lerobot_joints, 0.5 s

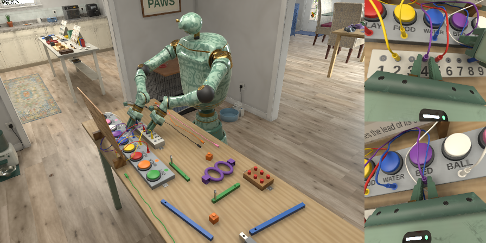R joints 79 8 -99 70 56 -72 101, 633 -13 46, 63 1 -78, 2 -100 -1, 12. L joints 82 34 -108 106 40 -71 110, 558 117 55, 69 -11 -71, -17 -99 -1, 18. Torso joints 321. Base. Camera 1063 1287 836, -47 -73 -50, -82 57 -6
{"right_j1.pos": 79.4, "right_j2.pos": 7.5, "right_j3.pos": -99.2, "right_j4.pos": 69.9, "right_j5.pos": 55.8, "right_j6.pos": -71.9, "right_j7.pos": 101.3, "right_grip.pos": 11, "left_j1.pos": 82.2, "left_j2.pos": 34.0, "left_j3.pos": -108.0, "left_j4.pos": 105.6, "left_j5.pos": 39.6, "left_j6.pos": -70.6, "left_j7.pos": 109.7, "left_grip.pos": 17, "t1.pos": 321.2, "forward.pos": 0.0, "left.pos": 0.0, "turn_left.pos": 0.0}

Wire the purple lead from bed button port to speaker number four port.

{"right_j1.pos": 80.4, "right_j2.pos": 8.2, "right_j3.pos": -99.9, "right_j4.pos": 72.3, "right_j5.pos": 57.3, "right_j6.pos": -73.3, "right_j7.pos": 102.8, "right_grip.pos": 19, "left_j1.pos": 82.7, "left_j2.pos": 34.8, "left_j3.pos": -107.9, "left_j4.pos": 107.4, "left_j5.pos": 40.8, "left_j6.pos": -71.5, "left_j7.pos": 109.8, "left_grip.pos": 19, "t1.pos": 322.3, "forward.pos": -0.1, "left.pos": -0.2, "turn_left.pos": 0.0}
